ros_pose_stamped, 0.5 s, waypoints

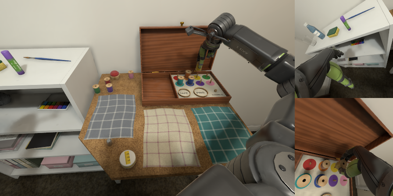R 458 -581 110, 1 0 -100, 66 -75 0, 24, tips 15 27 125, 25 66 126, 6 66 125, -10 43 56, -22 42 51. L 499 249 186, 0 0 -100, -100 0 0, 96, tips 15 12 123, 21 -106 124, 4 -106 125, -13 -107 122, -28 -104 102. Base. Head -31 43. Camera 91 -45 427, 62 -38 -68, -52 -85 0
right_pose: {position: {x: 0.4582, y: -0.5807, z: 0.1100}, orientation: {x: -0.935, y: -0.355, z: -0.004, w: 0.001}}
right_gripper: {position: 0.0238}
right_thumb: {thumb_x: 0.0147, thumb_y: 0.0271, thumb_z: 0.1247}
right_index: {index_x: 0.0245, index_y: 0.0659, index_z: 0.1258}
right_middle: {middle_x: 0.0060, middle_y: 0.0659, middle_z: 0.1251}
right_ring: {ring_x: -0.0099, ring_y: 0.0429, ring_z: 0.0561}
right_little: {little_x: -0.0217, little_y: 0.0418, little_z: 0.0506}
left_pose: {position: {x: 0.4987, y: 0.2494, z: 0.1857}, orientation: {x: 0.707, y: -0.707, z: -0.001, w: 0.001}}
left_gripper: {position: 0.0960}
left_thumb: {thumb_x: 0.0151, thumb_y: 0.0120, thumb_z: 0.1231}
left_index: {index_x: 0.0211, index_y: -0.1056, index_z: 0.1242}
left_middle: {middle_x: 0.0040, middle_y: -0.1062, middle_z: 0.1253}
left_ring: {ring_x: -0.0125, ring_y: -0.1069, ring_z: 0.1215}
left_little: {little_x: -0.0281, little_y: -0.1044, little_z: 0.1022}
base: {forward: 0.0000, left: 0.0000, turn_left: 0.000}
head: {pan: -0.547, tilt: 0.752}

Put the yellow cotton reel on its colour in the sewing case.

right_pose: {position: {x: 0.4556, y: -0.5880, z: 0.0934}, orientation: {x: -0.934, y: -0.358, z: -0.007, w: -0.002}}
right_gripper: {position: 0.0091}
right_thumb: {thumb_x: 0.0167, thumb_y: 0.0431, thumb_z: 0.1197}
right_index: {index_x: 0.0231, index_y: 0.0573, index_z: 0.1237}
right_middle: {middle_x: 0.0060, middle_y: 0.0599, middle_z: 0.1231}
right_ring: {ring_x: -0.0100, ring_y: 0.0432, ring_z: 0.0560}
right_little: {little_x: -0.0209, little_y: 0.0410, little_z: 0.0514}
left_pose: {position: {x: 0.4987, y: 0.2495, z: 0.1857}, orientation: {x: 0.707, y: -0.707, z: -0.001, w: 0.001}}
base: {forward: -0.0001, left: -0.0002, turn_left: 0.000}
